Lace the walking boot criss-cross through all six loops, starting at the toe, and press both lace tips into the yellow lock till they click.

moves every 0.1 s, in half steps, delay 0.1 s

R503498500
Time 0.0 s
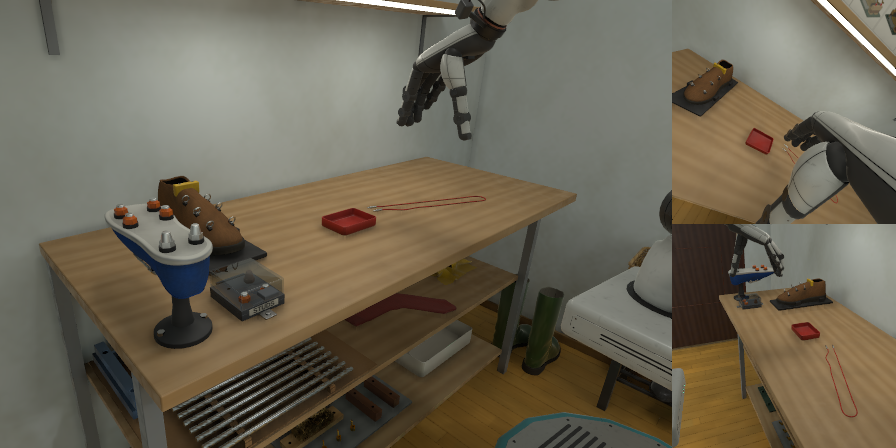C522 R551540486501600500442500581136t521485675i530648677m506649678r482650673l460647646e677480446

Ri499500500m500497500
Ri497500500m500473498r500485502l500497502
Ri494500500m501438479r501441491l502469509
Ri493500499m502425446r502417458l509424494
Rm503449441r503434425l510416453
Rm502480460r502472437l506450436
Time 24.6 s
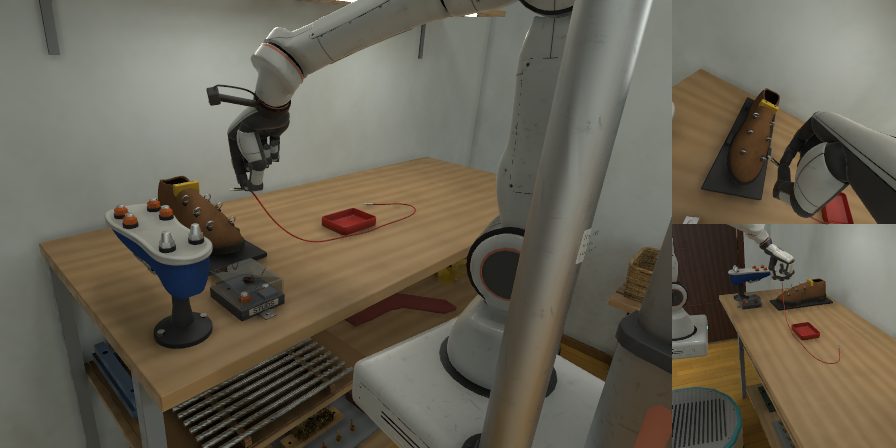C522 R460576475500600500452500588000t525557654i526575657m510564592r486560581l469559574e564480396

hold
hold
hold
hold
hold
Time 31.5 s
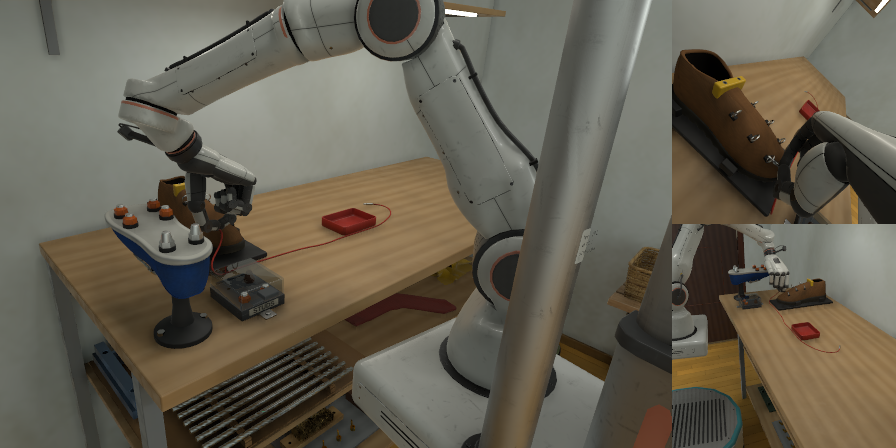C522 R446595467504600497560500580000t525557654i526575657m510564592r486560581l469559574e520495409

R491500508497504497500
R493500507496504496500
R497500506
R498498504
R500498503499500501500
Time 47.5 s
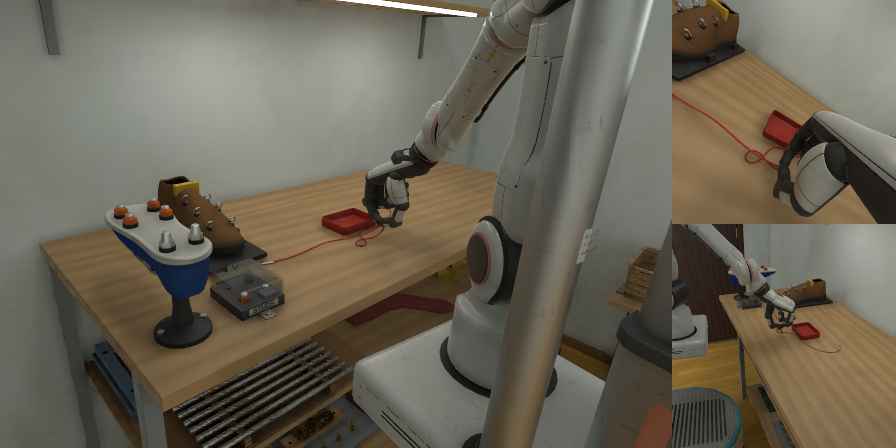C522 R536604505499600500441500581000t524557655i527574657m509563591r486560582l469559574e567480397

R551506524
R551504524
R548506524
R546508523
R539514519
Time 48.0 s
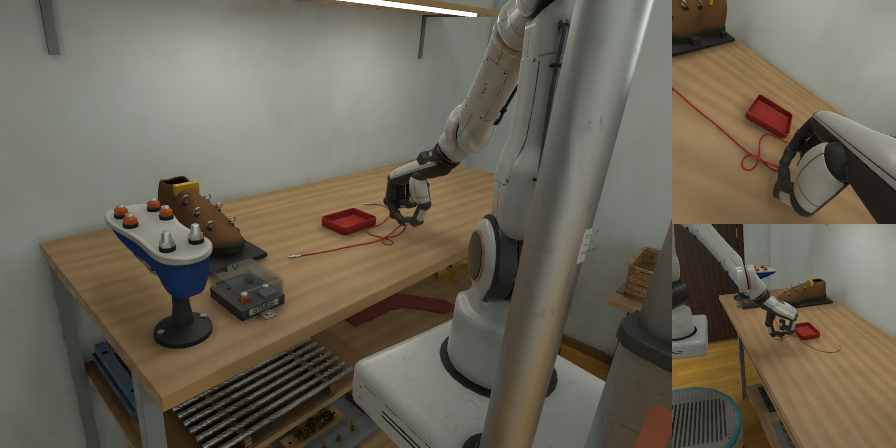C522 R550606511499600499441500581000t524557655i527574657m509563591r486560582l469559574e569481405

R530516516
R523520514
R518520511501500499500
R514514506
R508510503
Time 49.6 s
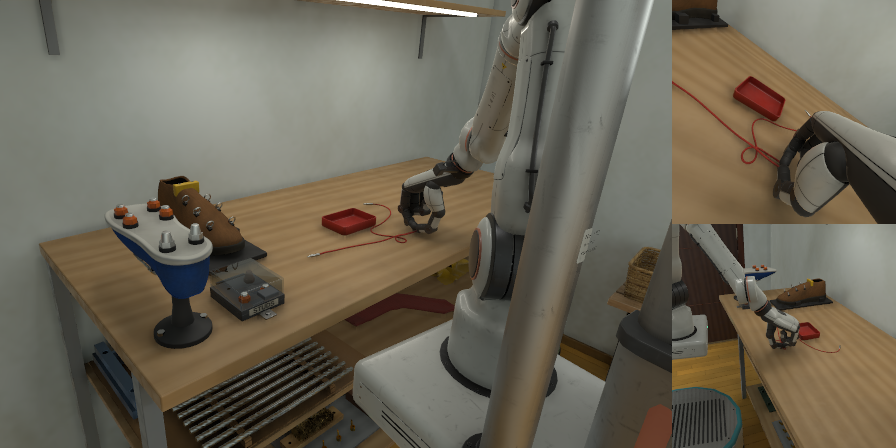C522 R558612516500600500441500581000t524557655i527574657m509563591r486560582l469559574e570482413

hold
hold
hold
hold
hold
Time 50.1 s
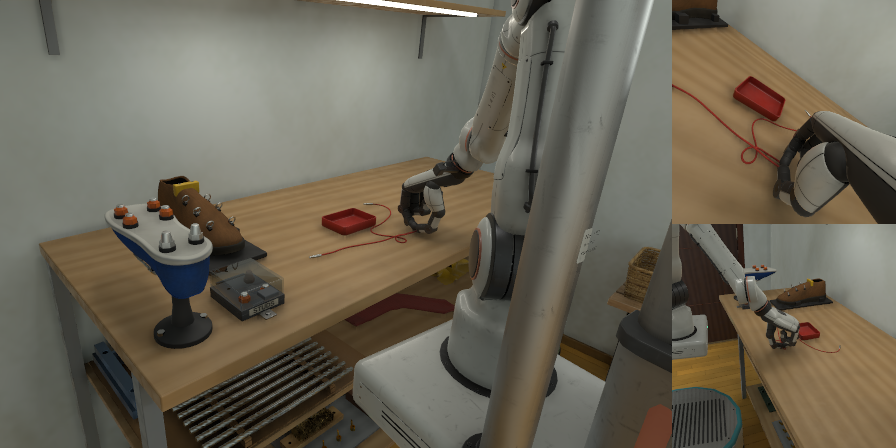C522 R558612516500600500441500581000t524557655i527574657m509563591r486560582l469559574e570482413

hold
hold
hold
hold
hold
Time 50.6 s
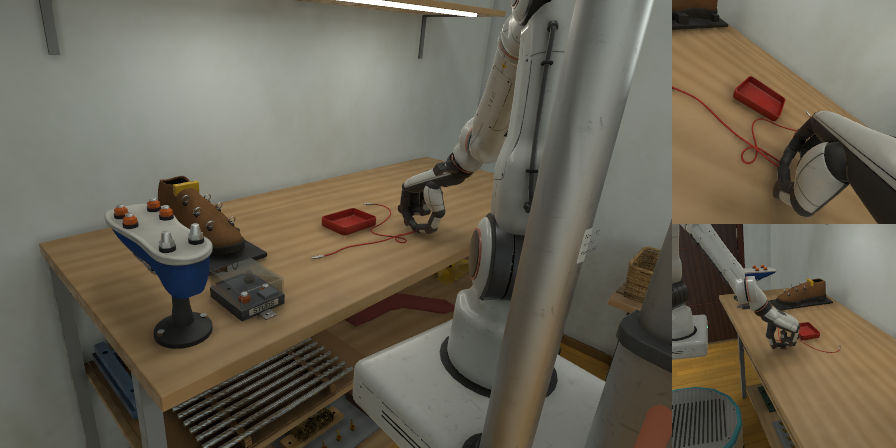C522 R558612516500600500441500581000t524557655i527574657m509563591r486560582l469559574e570482413

hold
hold
hold
hold
hold
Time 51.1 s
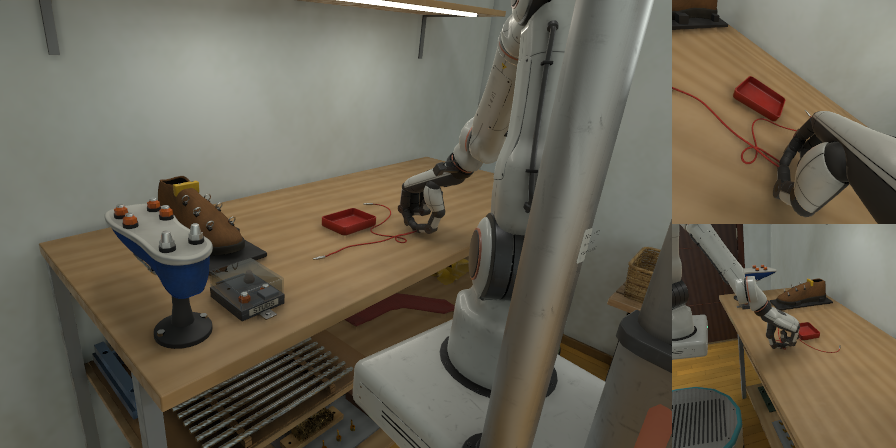C522 R558612516500600500441500581000t524557655i527574657m509563591r486560582l469559574e570482413

hold
hold
hold
hold
hold
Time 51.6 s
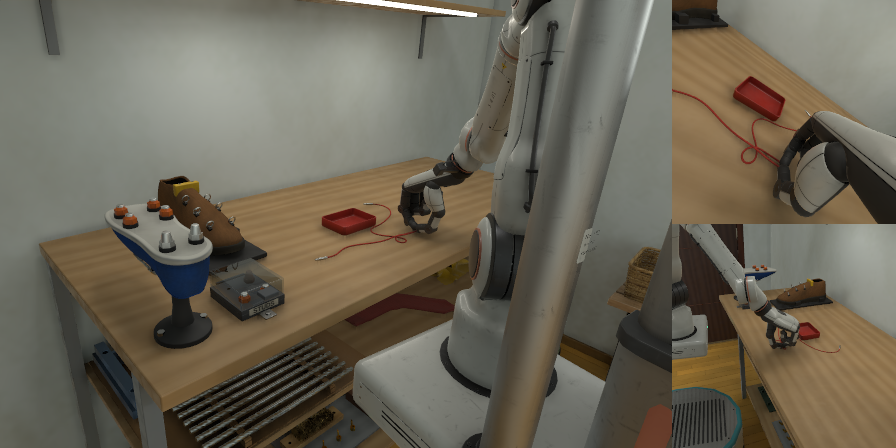C522 R558612516500600500441500581000t524557655i527574657m509563591r486560582l469559574e570482413

hold
hold
hold
hold
hold
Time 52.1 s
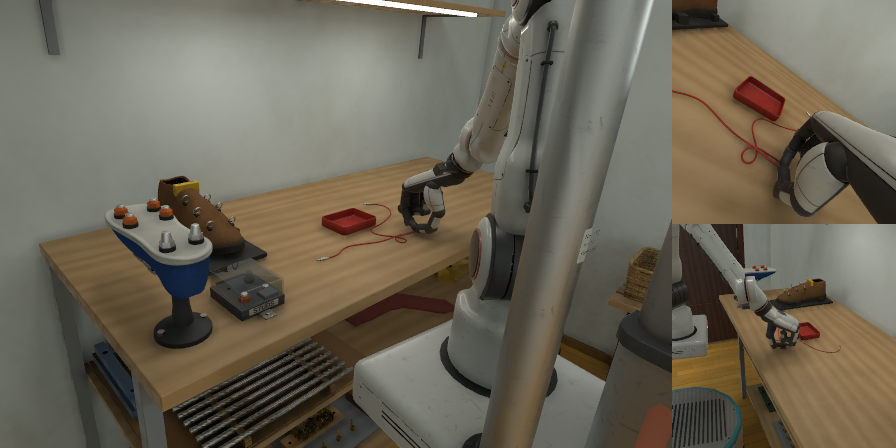C522 R558612516500600500441500581000t524557655i527574657m509563591r486560582l469559574e570482413

hold
hold
hold
hold
Rt500504497i500497498m500500501r500500501l501500501
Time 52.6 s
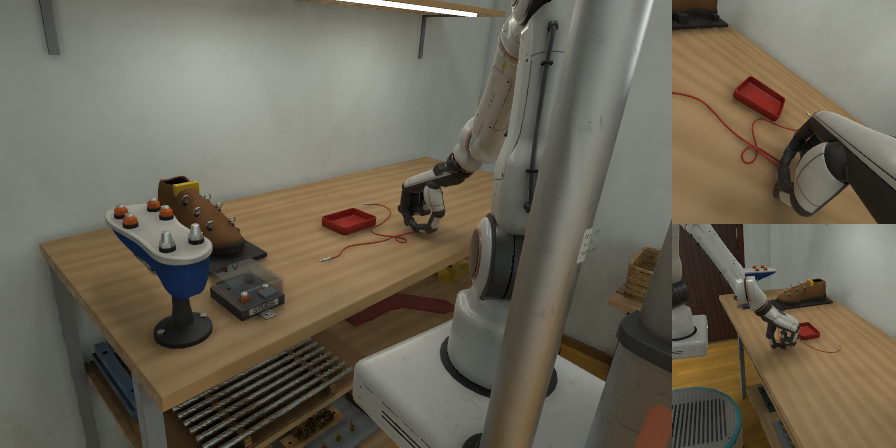C522 R558612516500600500441500581000t524557655i527574657m509563591r486560582l469559574e570482413

Rt500499498i499503499m500499506r500499502l501498503
Rt500493499i499509500r500497508l501498504
Rt500491500i498511500m499499511r500498505l501498508
Rl500499507
Ri500503500m500500506r500500503l500499505
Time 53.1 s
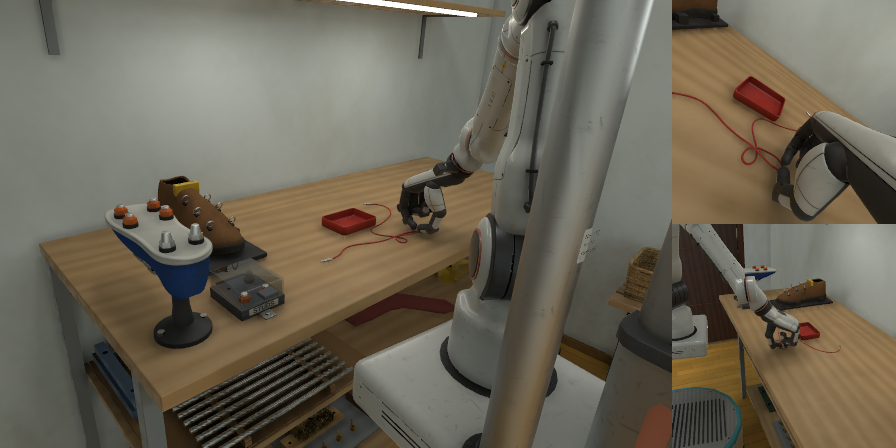C522 R558612516500600500441500581001t524550654i525584656m509561602r486558588l470556581e570482413

hold
Rr500500503
Rr500500503
hold
hold
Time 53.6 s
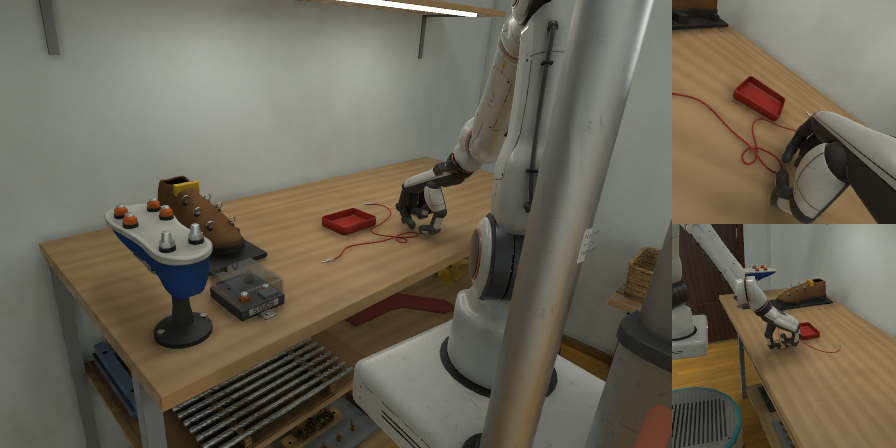C522 R558612516500600500441500581004t524548655i526586656m509561605r486557593l470555584e570482413

hold
hold
R501498499
R501490499
R499480499
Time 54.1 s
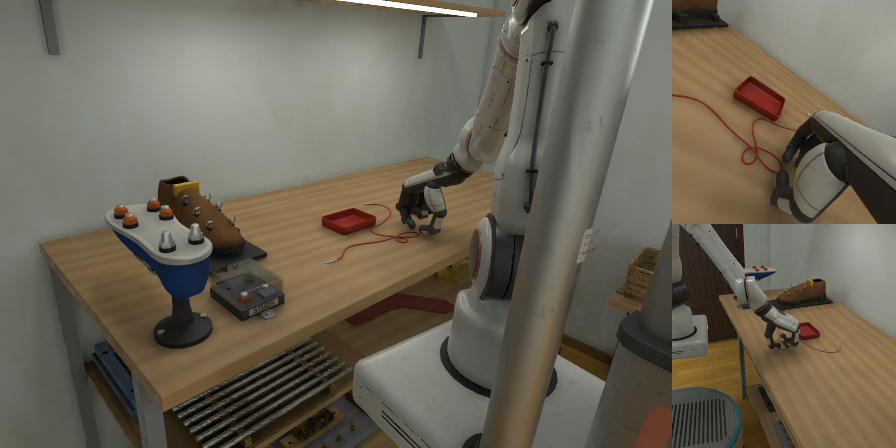C522 R558612516500600500441500581004t524548655i526586656m509561605r486557593l470555584e570482412

R490470492501502499500
R477466483500502497500
R455470471496504496500
R435478459493506495500
R423486448492506494500
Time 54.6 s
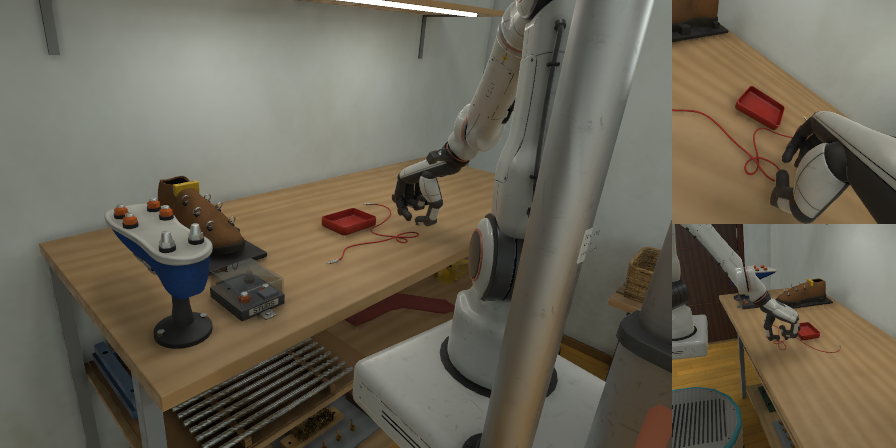C522 R551604511502600498444503583004t524548655i526586656m509561605r486557593l470555584e568480401

R416490444492506494500
R414492443493506495500
R414490443494506497500
R412490442499506499500
R416490441501504501500
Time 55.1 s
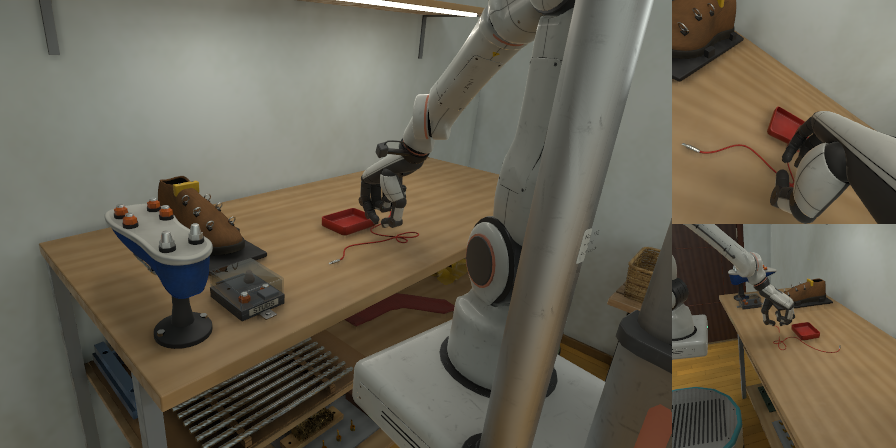C522 R528601496508599494449510585004t524548655i526586656m509561605r486557593l470555584e570480388

R416490441504504504500
R416492441505504506500
R423498445505502509500
R433504450504502510500
R452518465502502509500
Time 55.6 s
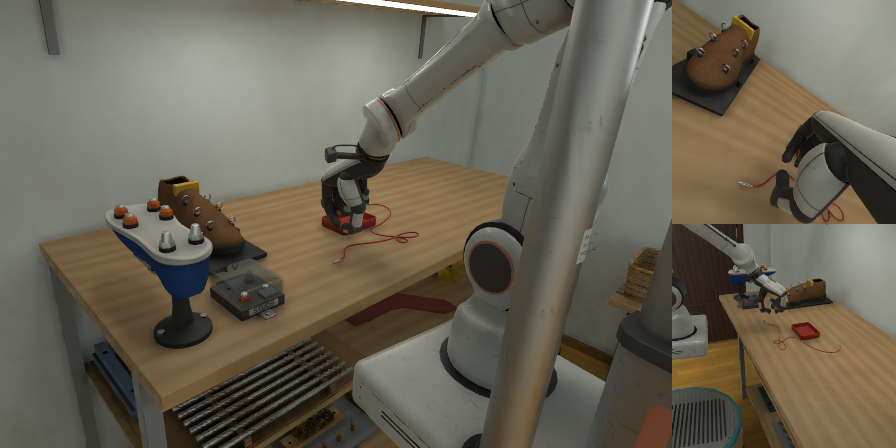C522 R505600481505600499451503587004t524548655i526586656m509561605r486557593l470555584e576481383

R470528479501500507500
R488530489
R497522497498500504500
R500512500
R501504499
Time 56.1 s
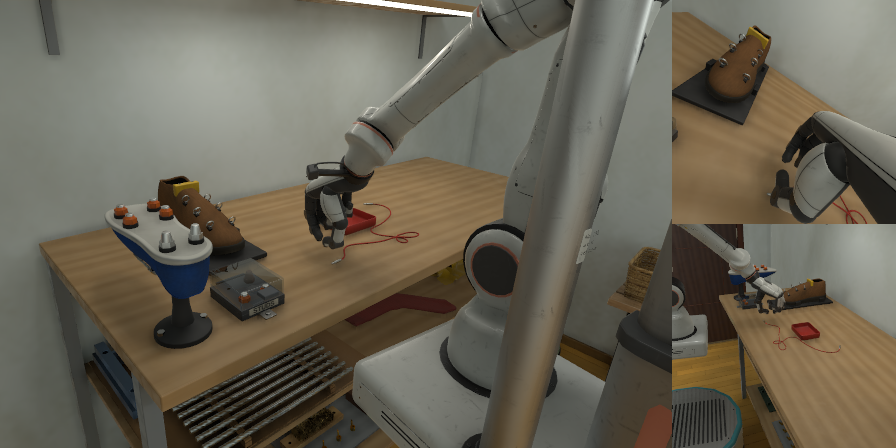C522 R499606477501600500451500587004t524548655i526586656m509561605r486557593l470555584e574480387

hold
hold
hold
hold
R501500501
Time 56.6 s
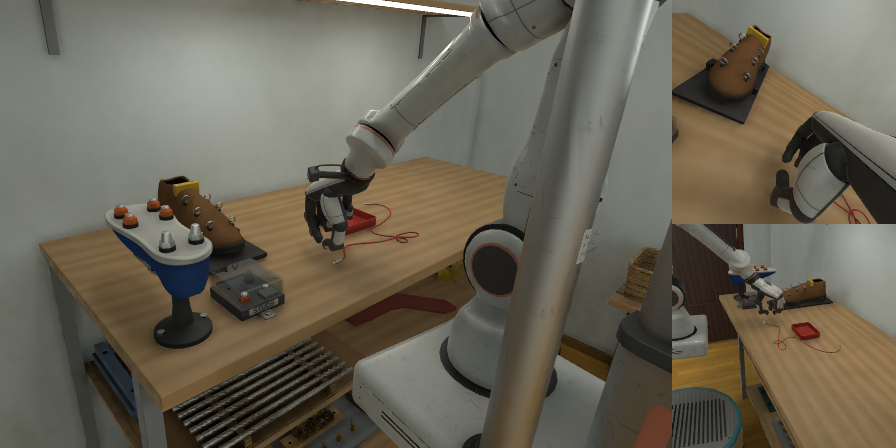C522 R499606477500600500451500587004t524548655i526586656m509561605r486557593l470555584e574480386

R503500503
hold
hold
hold
hold
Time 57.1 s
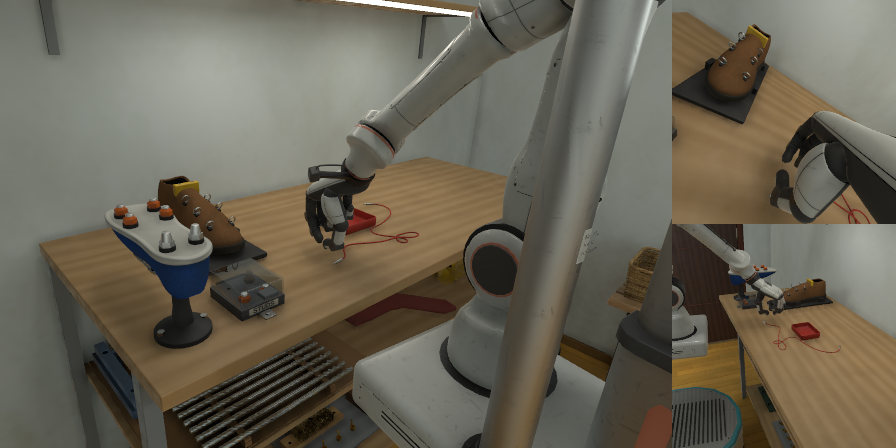C522 R500606477500600500451500587004t524548655i526586656m509561605r486557593l470555584e574480387

hold
hold
hold
hold
hold
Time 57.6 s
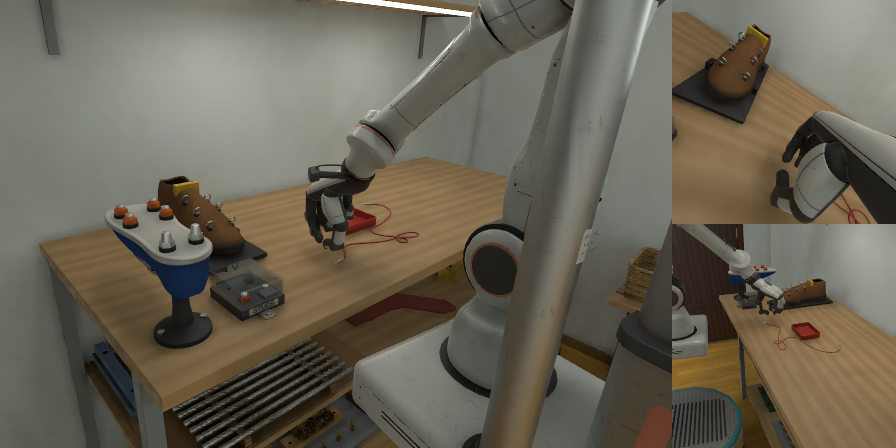C522 R500606477500600500451500587004t524548655i526586656m509561605r486557593l470555584e574480387

hold
hold
hold
hold
hold
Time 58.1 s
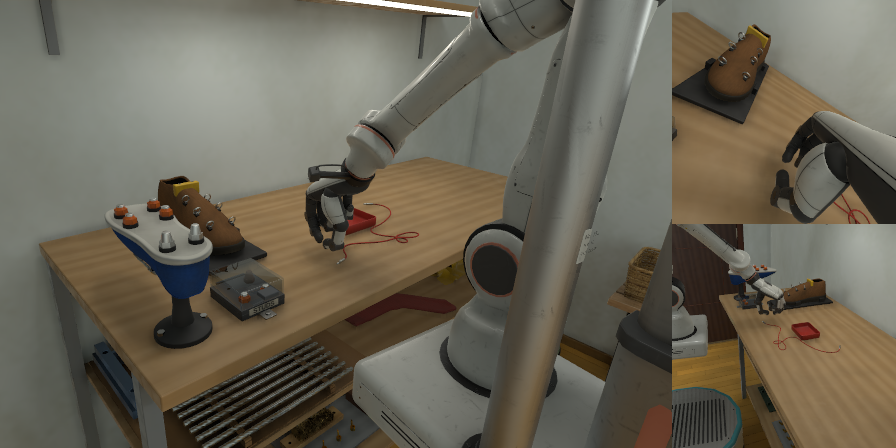C522 R500606477500600500451500587004t524548655i526586656m509561605r486557593l470555584e574480387

hold
hold
hold
hold
hold
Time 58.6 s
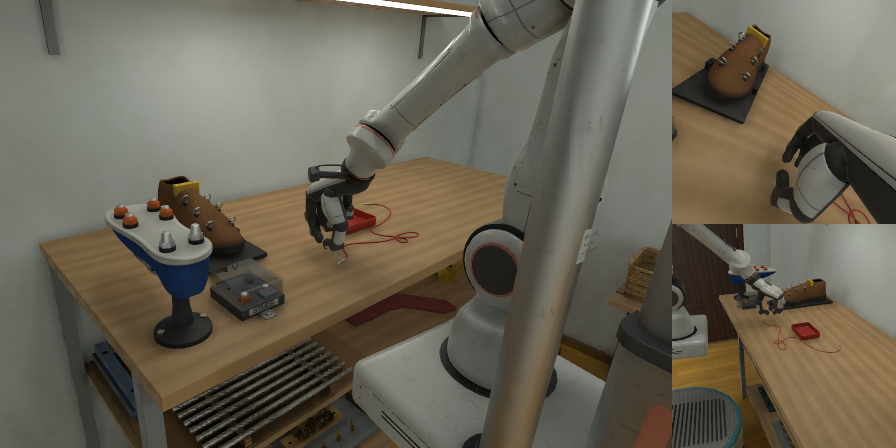C522 R500606477500600500451500587004t524548655i526586656m509561605r486557593l470555584e574480387

hold
hold
hold
hold
hold
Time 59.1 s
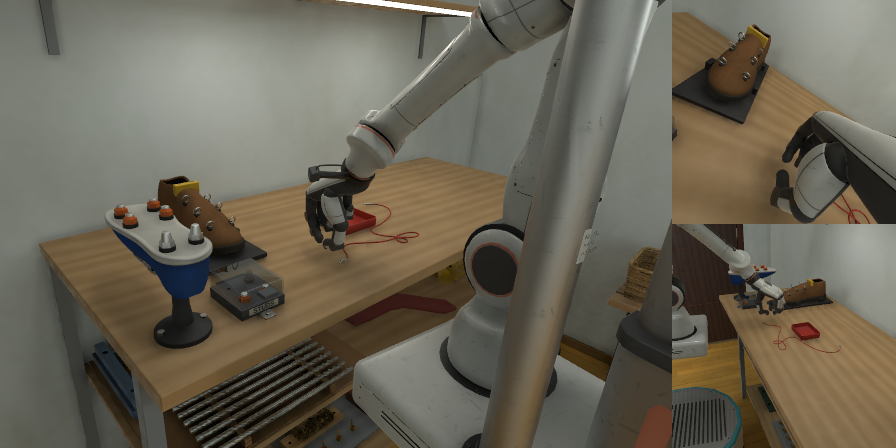C522 R500606477500600500451500587004t524548655i526586656m509561605r486557593l470555584e574480387

hold
hold
hold
hold
hold
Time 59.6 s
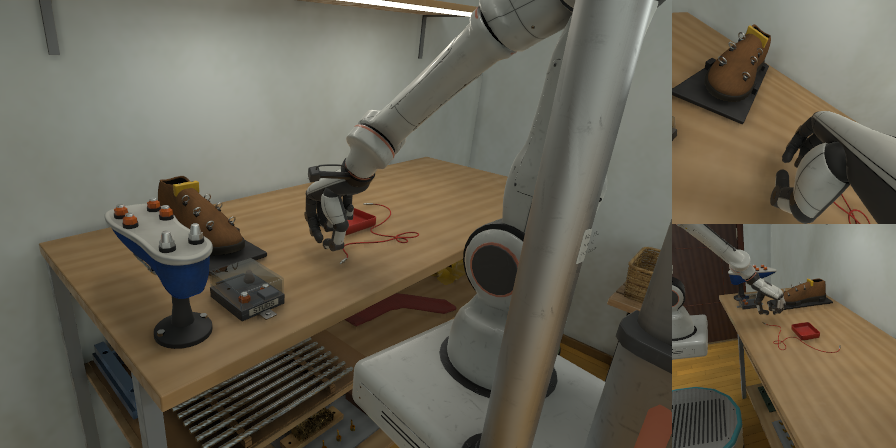C522 R500606477500600500451500587004t524548655i526586656m509561605r486557593l470555584e574480387

hold
hold
hold
hold
hold
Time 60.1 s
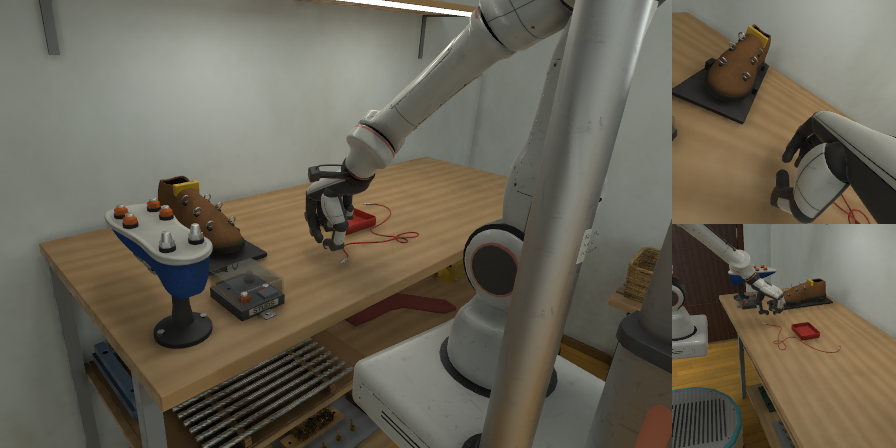C522 R500606477500600500451500587004t524548655i526586656m509561605r486557593l470555584e574480387

hold
hold
hold
hold
hold
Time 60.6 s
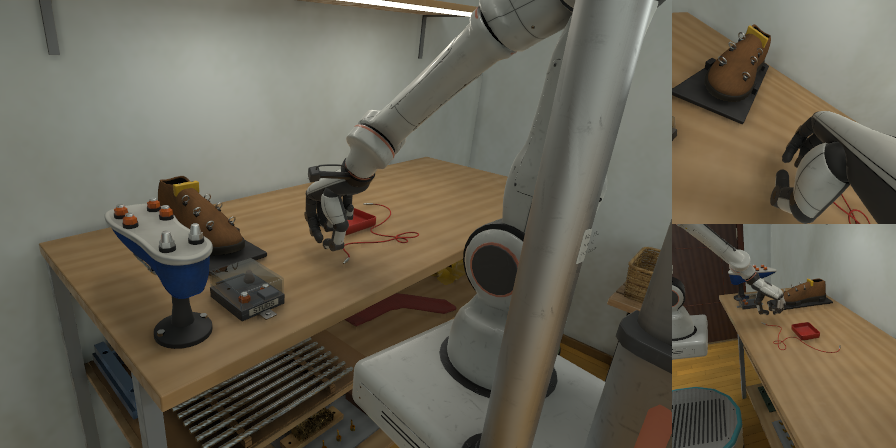C522 R500606477500600500451500587004t524548655i526586656m509561605r486557593l470555584e574480387

hold
hold
hold
hold
hold
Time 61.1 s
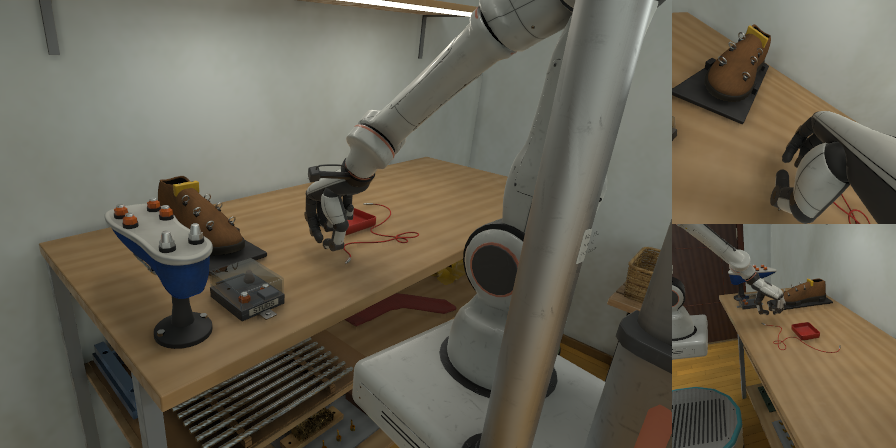C522 R500606477500600500451500587004t524548655i526586656m509561605r486557593l470555584e574480387

hold
hold
hold
hold
hold
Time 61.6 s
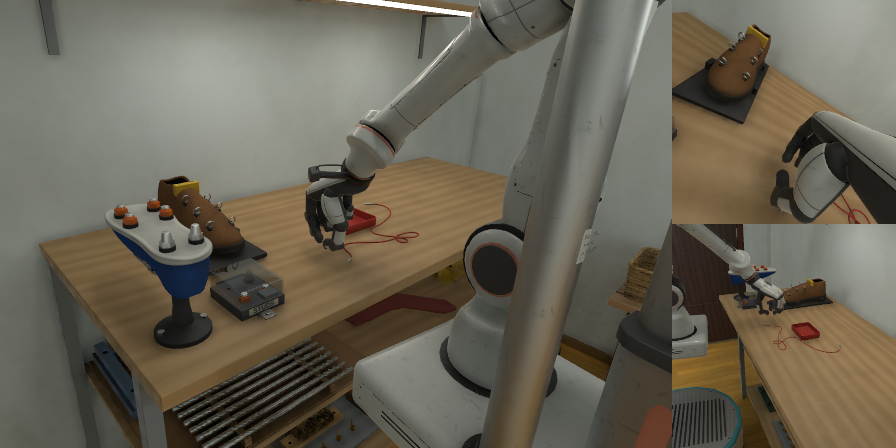C522 R500606477500600500451500587004t524548655i526586656m509561605r486557593l470555584e574480387

hold
hold
hold
hold
hold
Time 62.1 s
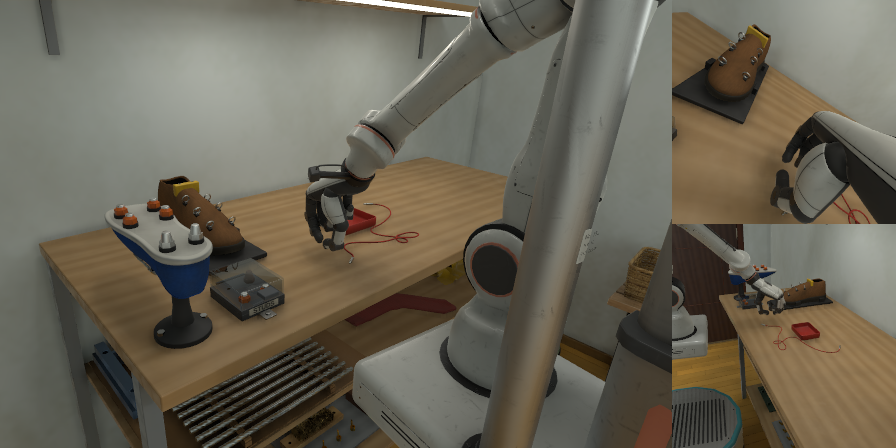C522 R500606477500600500451500587004t524548655i526586656m509561605r486557593l470555584e574480387

hold
hold
hold
hold
hold
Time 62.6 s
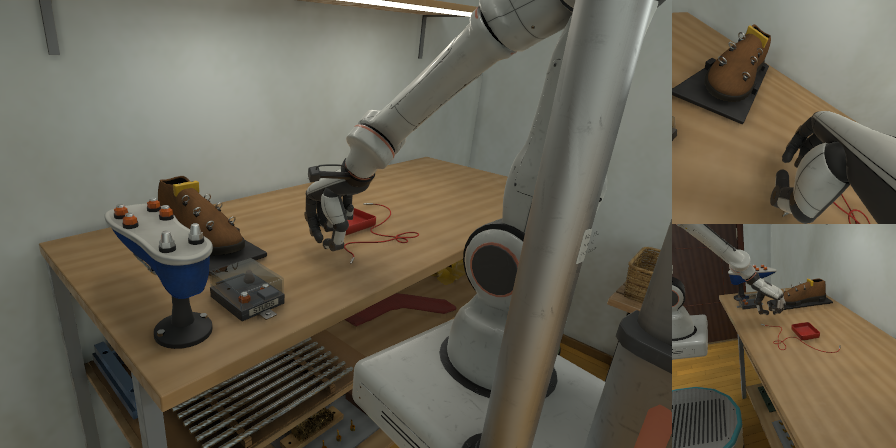C522 R500606477500600500451500587004t524548655i526586656m509561605r486557593l470555584e574480387

hold
hold
hold
hold
hold
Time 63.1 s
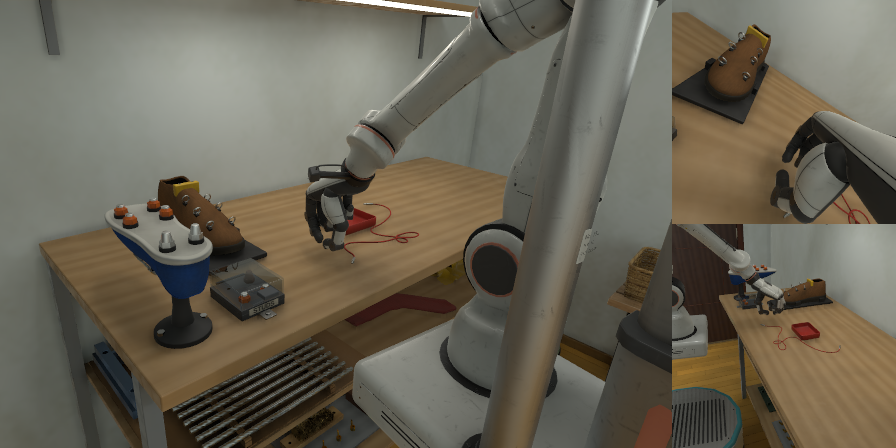C522 R500606477500600500451500587004t524548655i526586656m509561605r486557593l470555584e574480387

hold
hold
hold
hold
hold
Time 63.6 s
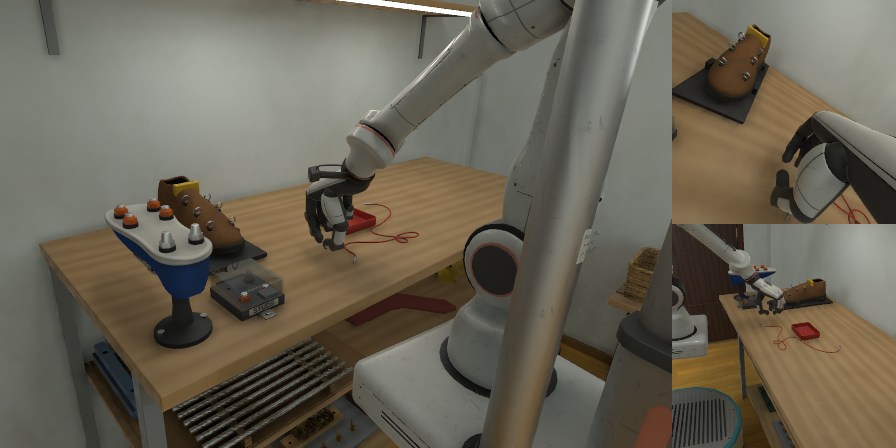C522 R500606477500600500451500587004t524548655i526586656m509561605r486557593l470555584e574480387

hold
hold
hold
hold
hold
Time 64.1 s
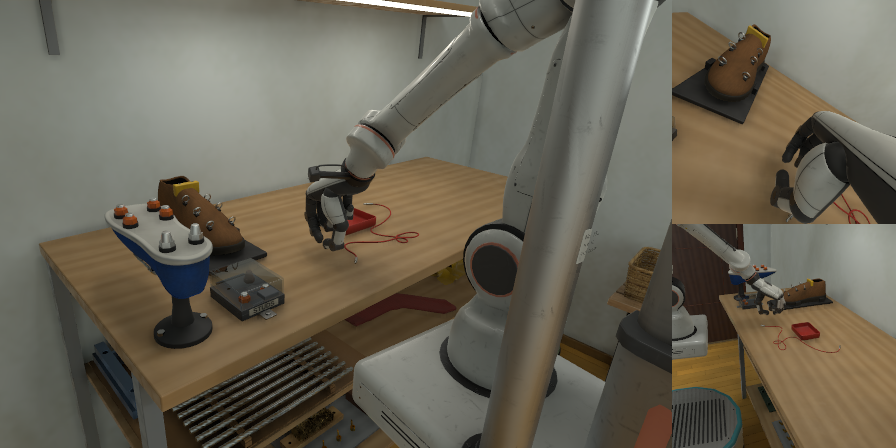C522 R500606477500600500451500587004t524548655i526586656m509561605r486557593l470555584e574480387

hold
hold
hold
hold
hold
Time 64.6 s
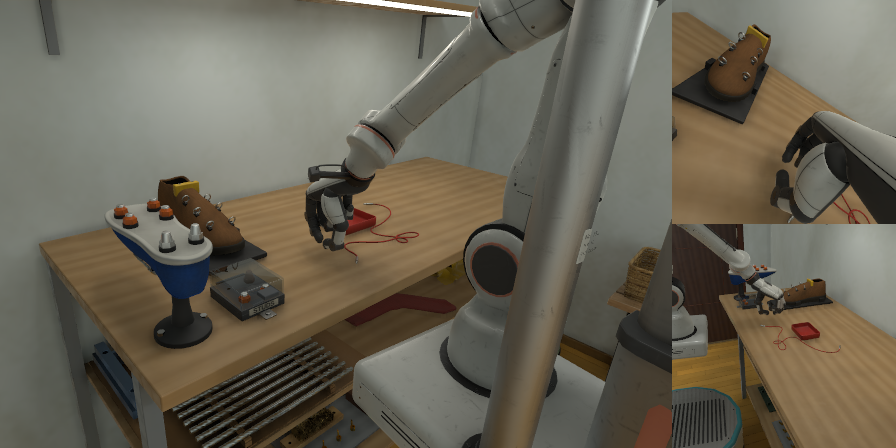C522 R500606477500600500451500587004t524548655i526586656m509561605r486557593l470555584e574480387

hold
hold
hold
hold
hold
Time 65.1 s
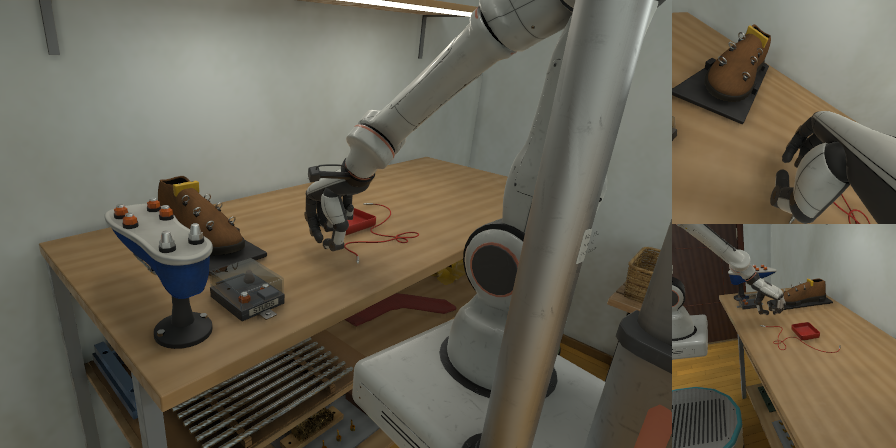C522 R500606477500600500451500587004t524548655i526586656m509561605r486557593l470555584e574480387

hold
hold
hold
hold
hold
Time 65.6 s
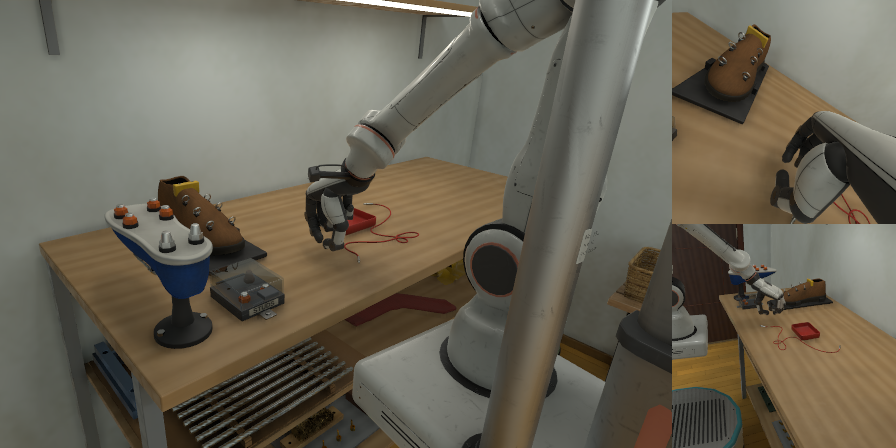C522 R500606477500600500451500587004t524548655i526586656m509561605r486557593l470555584e574480387

hold
hold
hold
hold
hold
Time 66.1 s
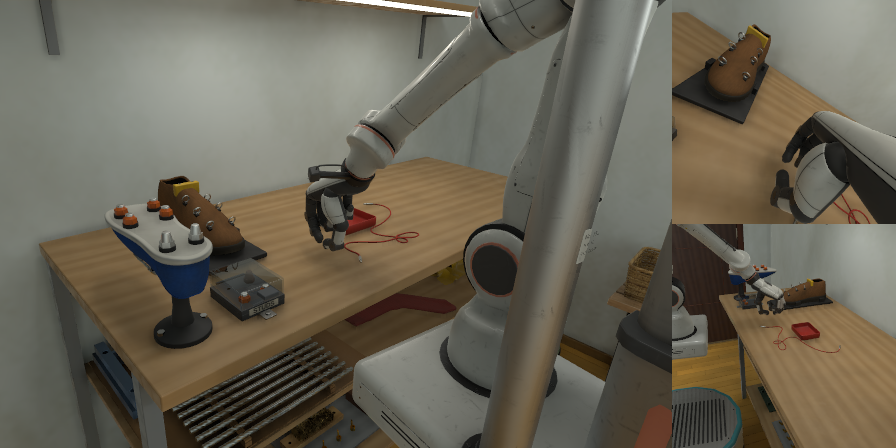C522 R500606477500600500451500587004t524548655i526586656m509561605r486557593l470555584e574480387

hold
hold
hold
hold
hold
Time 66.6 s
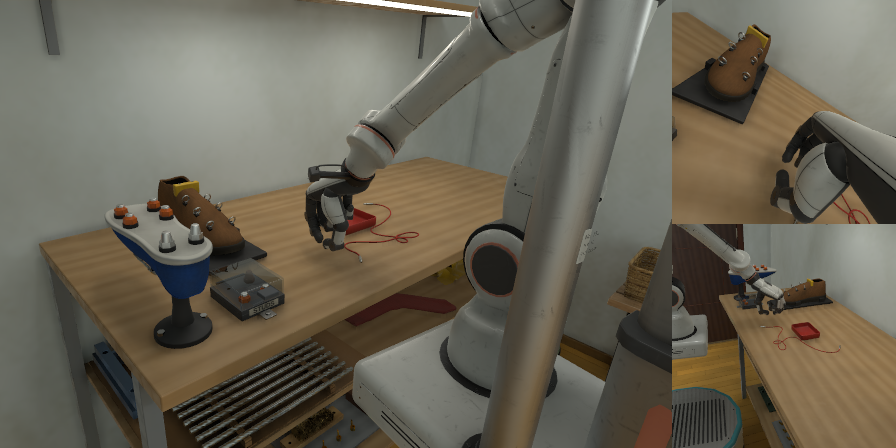C522 R500606477500600500451500587004t524548655i526586656m509561605r486557593l470555584e574480387

hold
hold
hold
hold
hold
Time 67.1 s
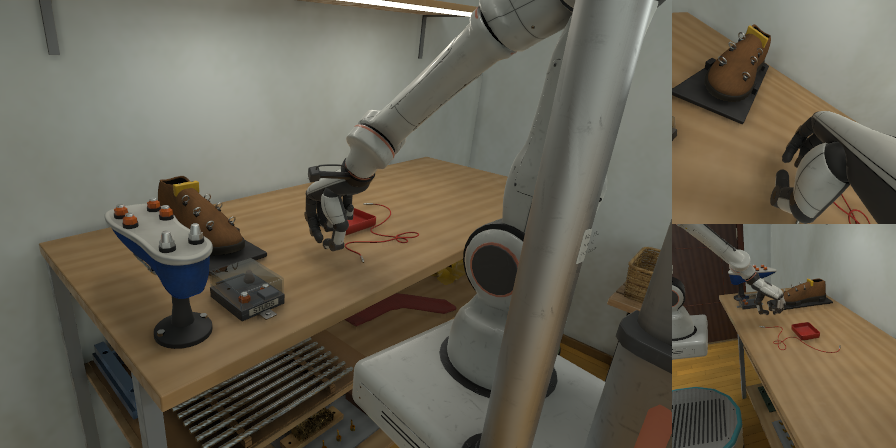C522 R500606477500600500451500587004t524548655i526586656m509561605r486557593l470555584e574480387

hold
hold
hold
hold
R503498500500496494500
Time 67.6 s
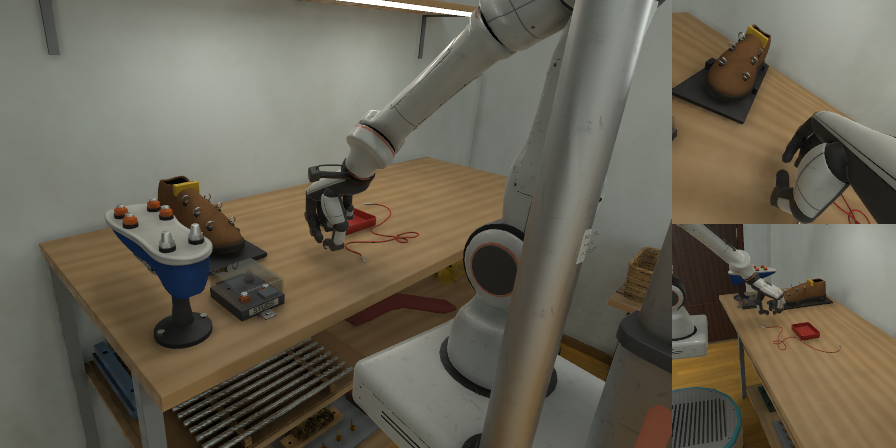C522 R500606477500600500451500587004t524548655i526586656m509561605r486557593l470555584e574480387

R507496502501488486500
R510494505498476477500
R514494506496468469500
R517494506492464467500
R518492508489462470500
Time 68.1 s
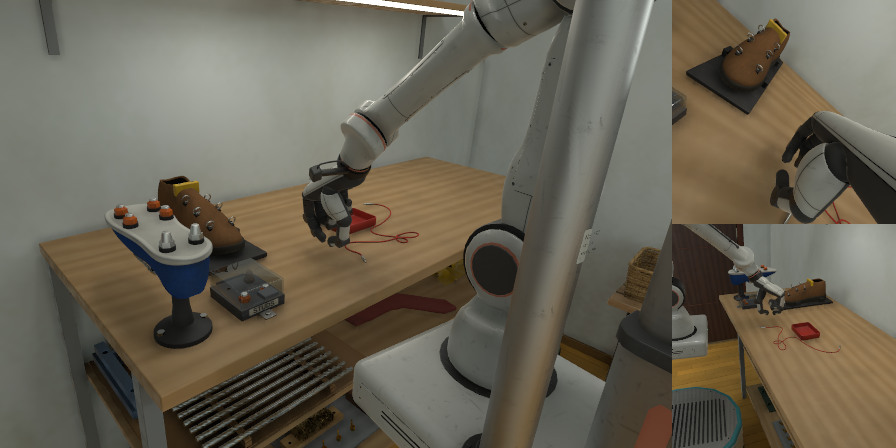C522 R503605478520598501436513576004t524548655i526586656m509561605r486557593l470555584e571480390

R521492508486458472500
R521492508483456478500
R522492510480456483500
R525490510479456489500
R526490508479456495500
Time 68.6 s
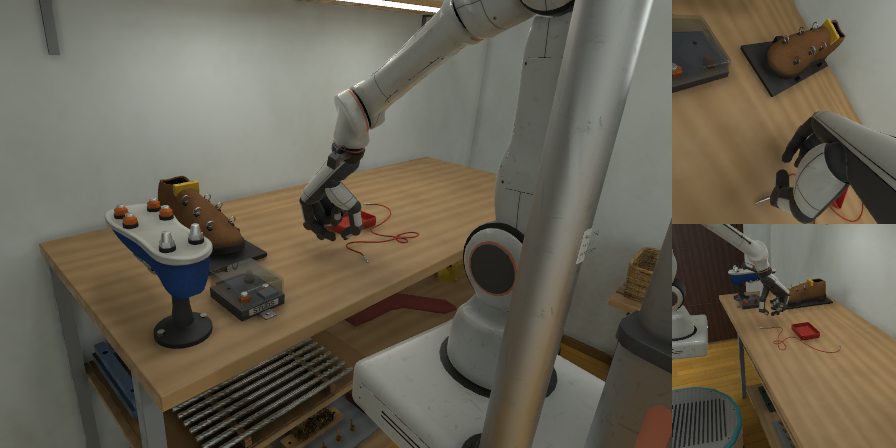C522 R510603480541591499417537541004t524548655i526586656m509561605r486558593l470555584e565480398

R529490508477454502500
R529490508478456509500
R531490510482458516500
R535490509485460525500
R536490507487462531500
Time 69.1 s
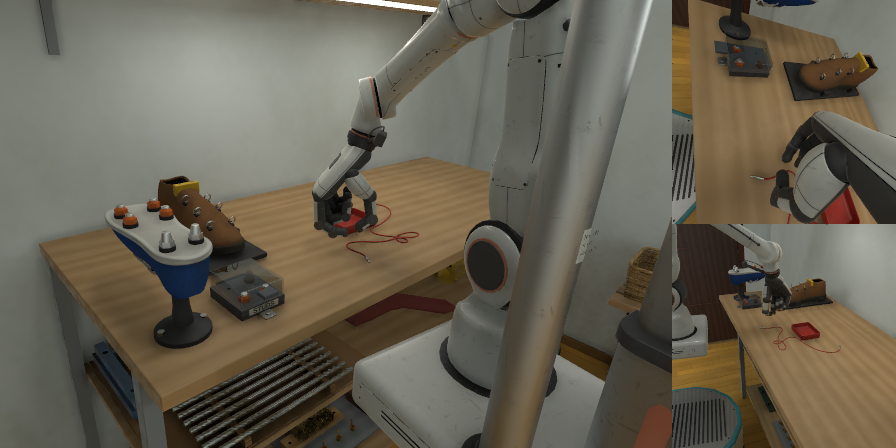C522 R517600482533594500406533496004t524548655i526586656m509561605r486558593l470555584e563481405

R535490509491466535500
R535492509494472535500
R528494507497480530500
R520498504499488520500
R511500501500496508500
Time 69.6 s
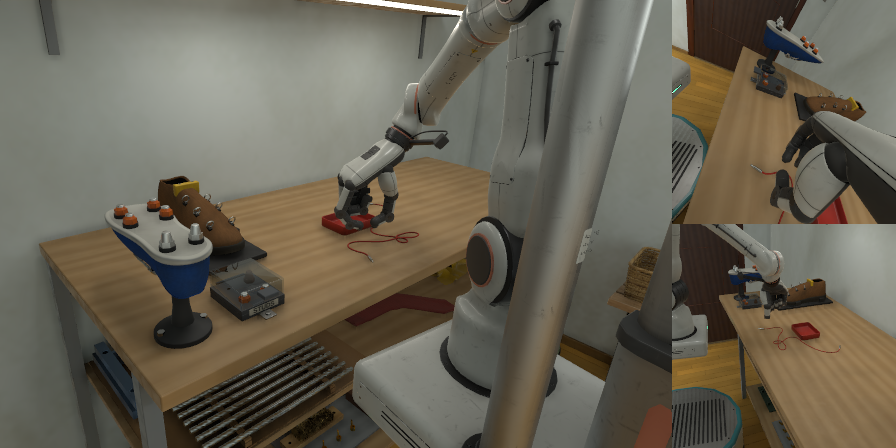C522 R523598484503600501405503469004t524548655i526586656m509561605r486557593l470555584e565481410

hold
R501500499499500499500
hold
hold
hold
